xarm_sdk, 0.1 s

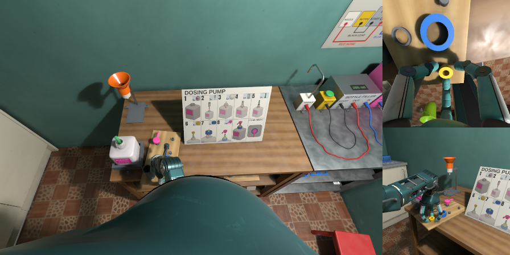R 344 170 30, 0 0 -100, -52 -85 0, 38, tips 0 -27 153, 24 14 152, -24 14 153. Base. Head 8 58. Camera 98 10 878, 52 7 -85, 14 -99 0
arm.set_servo_cartesian([344.4, 170.0, 29.7, 179.8, -0.2, -31.6])
arm.set_gripper_position(219)
arm.move_thumb(0.0, -27.2, 152.6)
arm.move_index(23.7, 13.7, 152.3)
arm.move_middle(-23.7, 13.7, 152.6)
base.move(0.0, 0.0, 0.0)
head.move(8.1, 58.1)

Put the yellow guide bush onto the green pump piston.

arm.set_servo_cartesian([344.3, 170.1, 29.5, 179.9, -0.2, -31.5])
arm.set_gripper_position(206)
arm.move_thumb(0.0, -24.8, 152.6)
arm.move_index(21.7, 12.7, 152.3)
arm.move_middle(-21.3, 12.1, 152.6)
